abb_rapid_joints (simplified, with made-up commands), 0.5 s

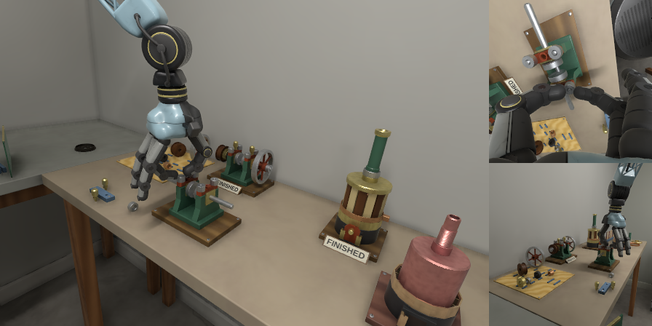R joints -39 41 -61 129 61 40 147, 560 -109 978, 8 -4 -100, -83 54 -9, 11, tips 0 -20 159, 30 95 176, 0 15 160, -30 95 177. Torso joints 567. Base. Camera 68 -464 1253, 87 35 -36, 40 -91 9
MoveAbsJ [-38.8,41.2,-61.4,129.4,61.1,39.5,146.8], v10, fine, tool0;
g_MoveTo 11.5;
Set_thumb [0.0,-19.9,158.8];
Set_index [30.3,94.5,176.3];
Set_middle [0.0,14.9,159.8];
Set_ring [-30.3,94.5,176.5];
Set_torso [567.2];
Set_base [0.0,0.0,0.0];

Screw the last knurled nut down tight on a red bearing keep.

MoveAbsJ [-38.7,41.1,-61.3,129.4,61.0,39.6,146.7], v10, fine, tool0;
g_MoveTo 17.9;
Set_thumb [0.0,-21.7,157.9];
Set_index [30.3,112.5,166.4];
Set_middle [0.0,19.4,159.9];
Set_ring [-30.3,112.5,166.6];
Set_base [0.1,0.0,0.0];
